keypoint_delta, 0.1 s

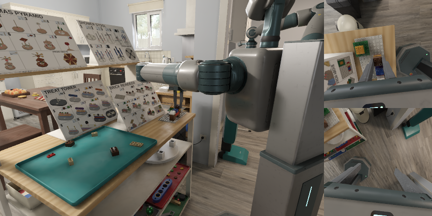R 583 154 1257, 0 100 0, 91 0 42, 128. L 111 377 1251, -1 100 0, 89 1 -46, 31. Base. Camera 458, 0 30 95, 100 1 0

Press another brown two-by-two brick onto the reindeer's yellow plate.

R500500500500500500500500500 L500504500472501515526501486 B500500500
